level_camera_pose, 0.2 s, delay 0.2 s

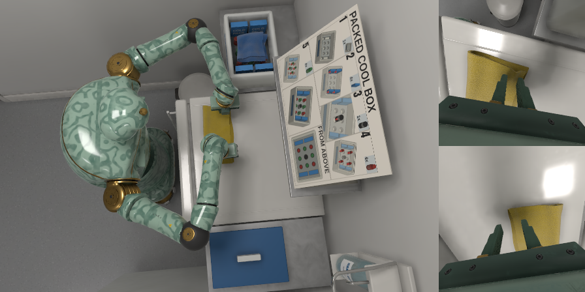R 34 1203 213, 25 97 2, -96 25 -9, 38. L 20 1241 415, -1 100 1, 100 1 9, 20. Base. Camera 1277, 0 98 21, 100 0 0
R509801303525597502404525491038 L505810354499600501600501509020 B500500500

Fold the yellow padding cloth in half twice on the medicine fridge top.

R508801303525597502404525491038 L505806354499600501600501509020
